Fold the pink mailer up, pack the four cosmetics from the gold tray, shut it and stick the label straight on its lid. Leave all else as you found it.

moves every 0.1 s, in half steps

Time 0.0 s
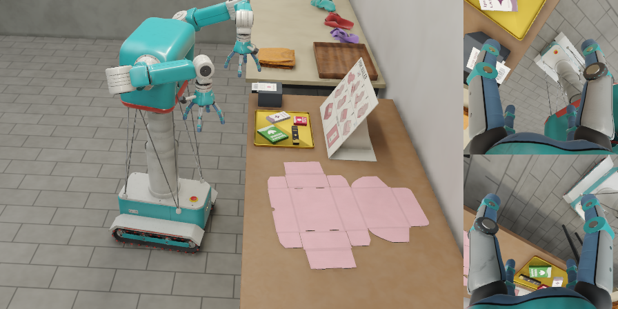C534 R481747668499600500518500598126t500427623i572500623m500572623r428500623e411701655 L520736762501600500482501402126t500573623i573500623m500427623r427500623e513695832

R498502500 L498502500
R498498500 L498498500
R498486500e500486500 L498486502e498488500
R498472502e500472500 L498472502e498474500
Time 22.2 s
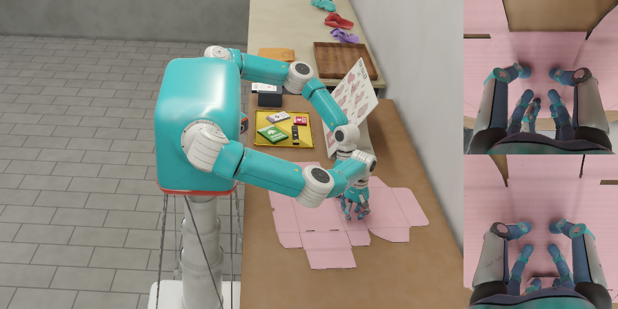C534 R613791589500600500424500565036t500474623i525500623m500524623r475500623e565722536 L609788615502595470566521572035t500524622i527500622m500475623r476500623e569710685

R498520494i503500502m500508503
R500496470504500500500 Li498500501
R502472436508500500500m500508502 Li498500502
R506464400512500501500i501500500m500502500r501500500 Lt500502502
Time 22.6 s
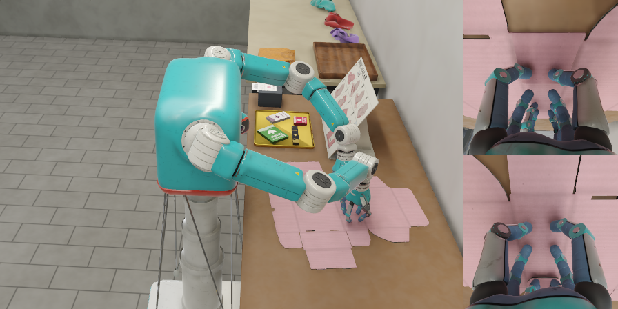C534 R613788582500600503424498566042t500475623i527500625m500531626r472500625e565722528 L609788615502595470566521572034t500523622i525500622m500475623r476500623e569710685

R507474380514500501500i498500499m500496498r503500499 Lt500503502
R507488376514500501500m500494498
R508494388512500501500i498500499 Lt500504502
R506500432508500502500i499500499
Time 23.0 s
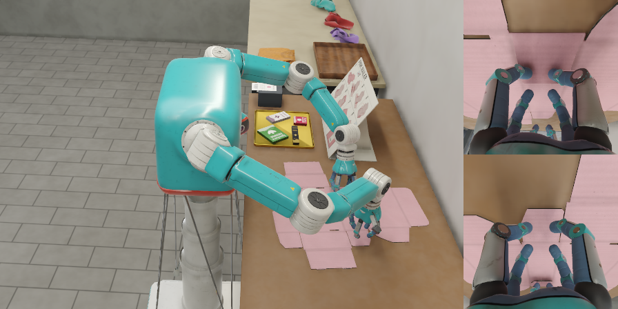C534 R614784557500599513425491565038t500475623i525500624m500527624r474500624e559720505 L609788615502595470566521572034t500523623i525500623m500475623r476500623e569710685

R503502478 Lt500505502
hold
Lt500506502i500500502
hold
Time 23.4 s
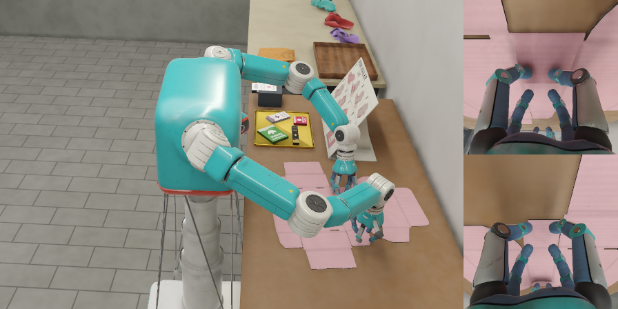C534 R614784554499599514425490565037t500475623i525500623m500526623r474500624e558719503 L609788615502595470566521572034t500523623i525500623m500475623r476500623e569710685

hold
R502506500 Lt500507502
R504506498
hold
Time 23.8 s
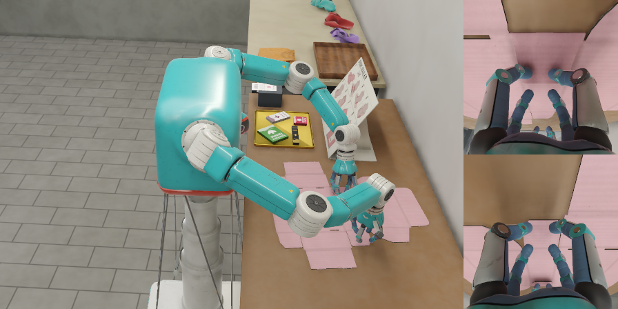C534 R614784554499599514425490565037t500475623i525500623m500526623r474500624e558720504 L609788615502595470566521572034t500523623i525500623m500475623r476500623e569710685

R502504500 Lt500508502
hold
hold
R492528500 Lt500508502
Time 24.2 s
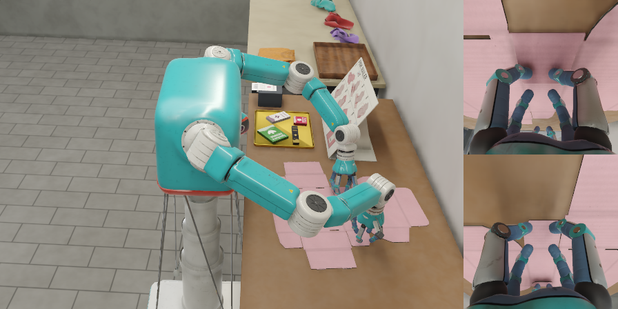C534 R614784554499599514425490565037t500475623i525500623m500526623r474500624e558720504 L609788615502595470566521572035t500524623i525500623m500475623r476500623e569710685

R486552501 Li501500502
R490554501 Lt500508502
R498540502 Lt500508502
R497528510 Lt500508502
